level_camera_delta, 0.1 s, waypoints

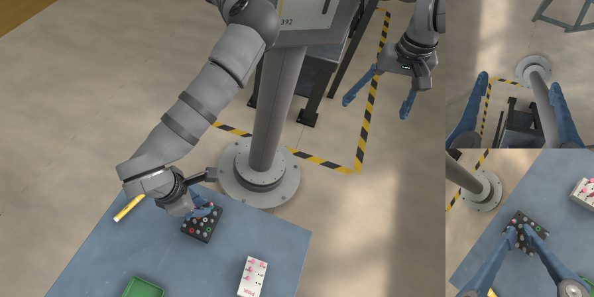R -53 653 263, 34 93 13, 36 0 -93, 12. L 384 504 471, 0 100 0, -95 0 31, 124. Camera 734, 0 83 56, 100 0 0

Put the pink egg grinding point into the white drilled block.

R522500519507500482500 L499500499
